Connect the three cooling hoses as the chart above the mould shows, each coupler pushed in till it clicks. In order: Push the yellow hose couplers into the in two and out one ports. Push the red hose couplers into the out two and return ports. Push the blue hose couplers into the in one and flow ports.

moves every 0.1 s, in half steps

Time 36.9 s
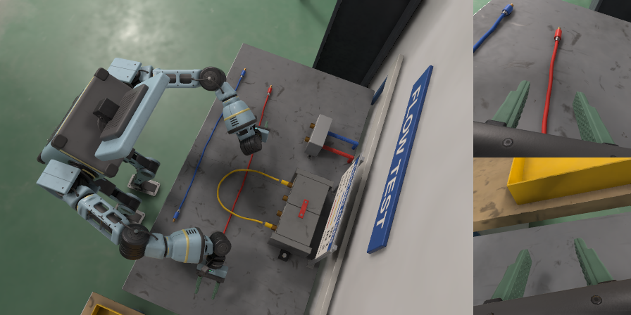C567 R490915278476556421404501529056e428863318 L544914466523556580596500473056e491858483

hold
hold
B500501500
B500505500
B499511500
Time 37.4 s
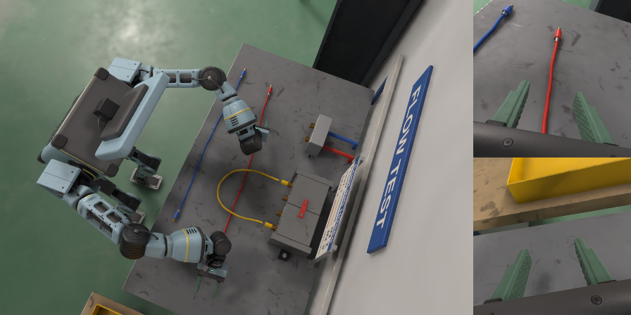C567 R490915279476557421404501529056e429863319 L544914467523556580596500473056e491858483

B498518500
B497523500
B497527500
R500500500 B497530500
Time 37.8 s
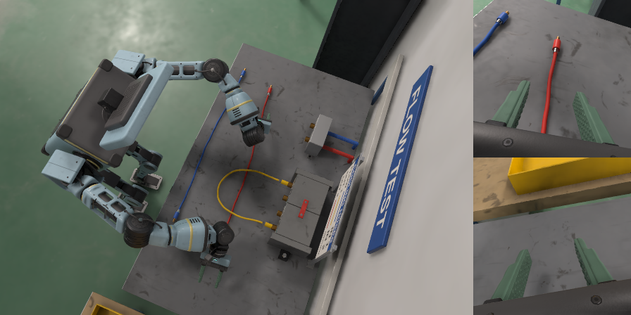C567 R493915290476556421404501529056e431863328 L547914477523556580596500473056e494858493

B497533500
B497534500
L501500502 B496534500
B496534500
